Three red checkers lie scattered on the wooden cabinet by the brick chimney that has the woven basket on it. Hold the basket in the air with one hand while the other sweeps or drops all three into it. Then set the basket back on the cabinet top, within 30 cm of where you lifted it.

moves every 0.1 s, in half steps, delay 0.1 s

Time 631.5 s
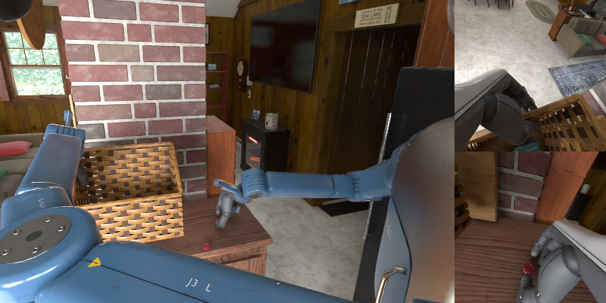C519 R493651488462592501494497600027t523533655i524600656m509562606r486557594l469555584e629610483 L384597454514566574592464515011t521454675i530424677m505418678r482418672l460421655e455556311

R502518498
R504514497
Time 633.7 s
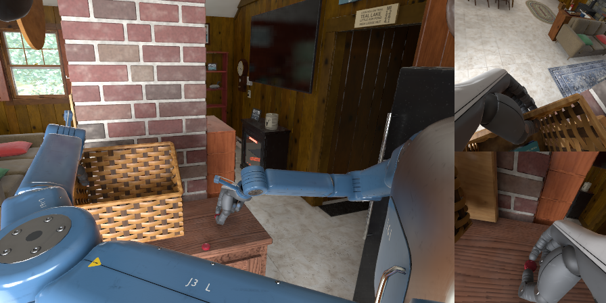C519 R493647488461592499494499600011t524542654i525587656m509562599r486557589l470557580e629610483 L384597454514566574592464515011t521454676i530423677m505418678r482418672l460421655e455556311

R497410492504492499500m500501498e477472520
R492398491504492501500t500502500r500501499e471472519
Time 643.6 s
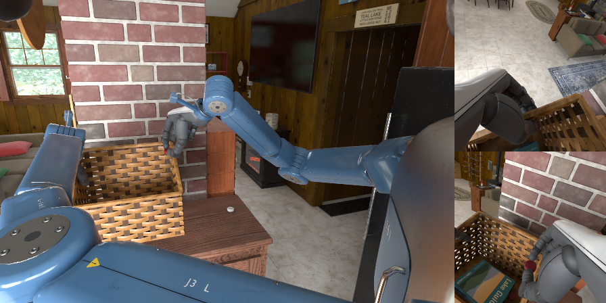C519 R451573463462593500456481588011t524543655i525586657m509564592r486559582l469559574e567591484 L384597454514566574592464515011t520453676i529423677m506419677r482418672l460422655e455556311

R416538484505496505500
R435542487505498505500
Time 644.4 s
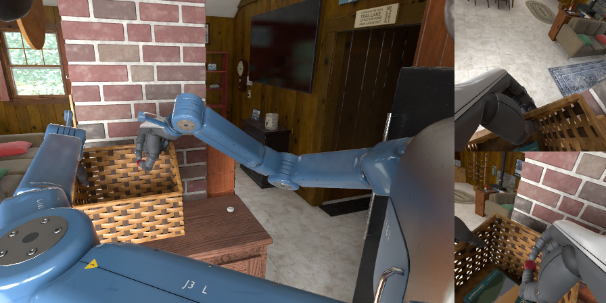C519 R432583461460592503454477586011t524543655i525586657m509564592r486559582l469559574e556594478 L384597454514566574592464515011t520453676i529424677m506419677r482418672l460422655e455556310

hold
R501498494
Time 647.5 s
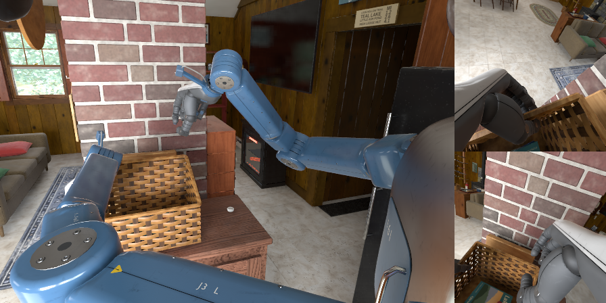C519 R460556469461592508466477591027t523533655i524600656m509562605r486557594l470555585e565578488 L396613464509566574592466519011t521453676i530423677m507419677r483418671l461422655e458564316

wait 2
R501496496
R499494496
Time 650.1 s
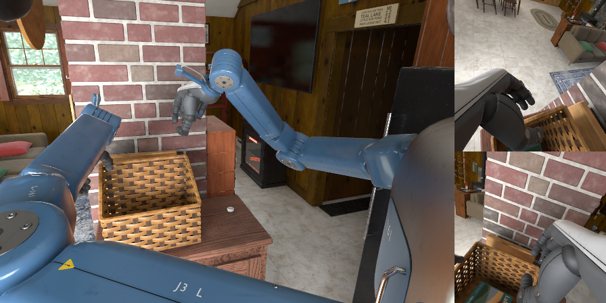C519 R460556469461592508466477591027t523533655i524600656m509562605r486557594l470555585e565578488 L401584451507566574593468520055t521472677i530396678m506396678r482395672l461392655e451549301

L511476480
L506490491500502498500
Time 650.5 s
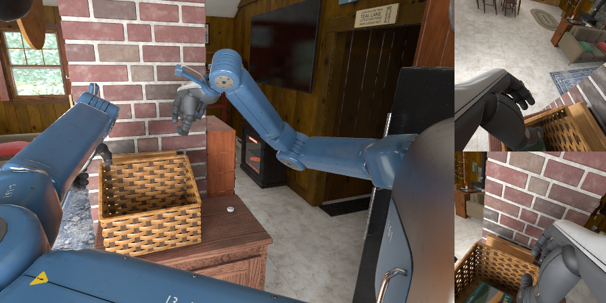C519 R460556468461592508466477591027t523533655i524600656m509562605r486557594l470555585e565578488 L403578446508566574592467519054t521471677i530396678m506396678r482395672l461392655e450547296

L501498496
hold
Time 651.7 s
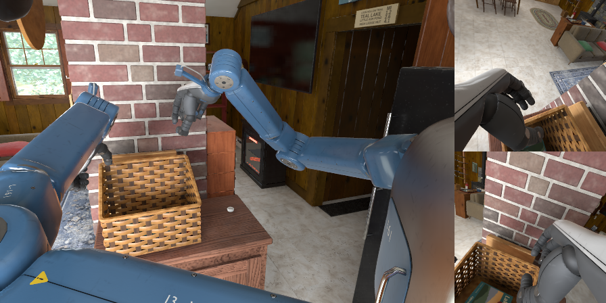C519 R460556469461592508466477591027t523533655i524600656m509562605r486557594l470555585e565578488 L403578446509566574592467519054t521471677i530396678m506396678r482395672l461392655e450547296

hold
hold
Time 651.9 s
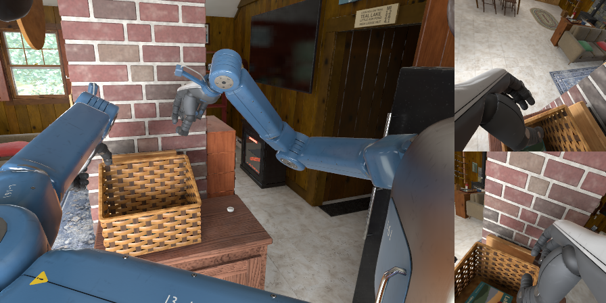C519 R460556469461592508466477591027t523533655i524600656m509562605r486557594l470555585e565578488 L403578446509566574592467519054t521471677i530396678m506396678r482395672l461392655e450547296

done
